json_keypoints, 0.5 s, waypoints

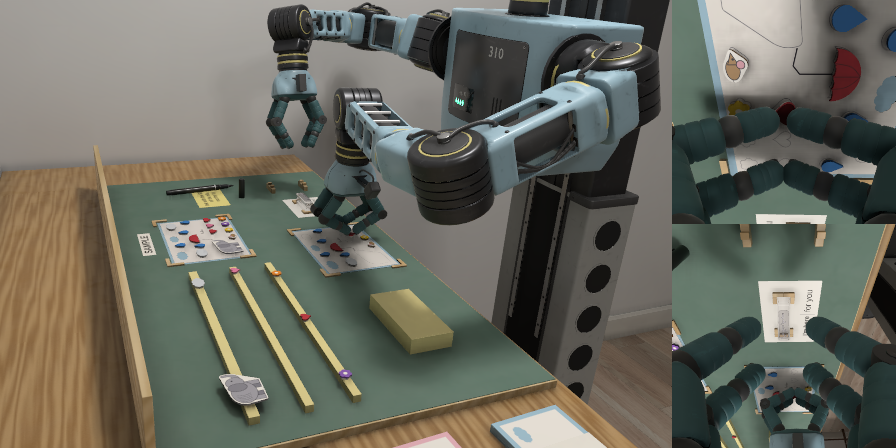R 337 -279 132, -1 26 -97, -100 0 0, 28, tips 19 -22 131, 19 22 131, -19 22 131, -19 -22 131. L 318 -60 23, 0 -6 -100, 100 2 0, 3, tips 19 9 110, 19 -10 110, -19 -7 108, -19 7 108. Base. Camera 737 875 451, -36 -85 -37, -93 37 5
{"right": {"points": [337.7, -309.9, 247.5, 361.1, -278.7, 131.5, 313.0, -278.9, 131.7], "thumb": [18.8, -22.3, 131.3], "index": [18.6, 22.0, 131.0], "middle": [-18.6, 21.7, 131.3], "ring": [-18.6, -21.7, 131.3]}, "left": {"points": [318.1, -52.5, 143.0, 329.8, -59.5, 23.2, 306.4, -59.8, 23.2], "thumb": [18.6, 9.2, 109.5], "index": [18.6, -10.4, 109.9], "middle": [-18.6, -7.1, 108.0], "ring": [-18.6, 6.7, 108.0]}, "base": [0.0, 0.0, 0.000]}

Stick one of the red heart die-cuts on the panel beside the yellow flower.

{"right": {"points": [337.7, -309.1, 247.6, 361.2, -278.0, 131.6, 313.1, -278.2, 131.8], "thumb": [18.8, -22.7, 131.5], "index": [18.6, 21.7, 130.9], "middle": [-18.6, 21.6, 131.4], "ring": [-18.6, -21.6, 131.3]}, "left": {"points": [314.3, -56.9, 135.9, 324.3, -64.9, 16.2, 304.3, -65.2, 16.2], "thumb": [18.6, 7.4, 108.0], "index": [18.6, -6.4, 107.4], "middle": [-18.6, -6.0, 107.2], "ring": [-18.6, 6.4, 107.7]}}
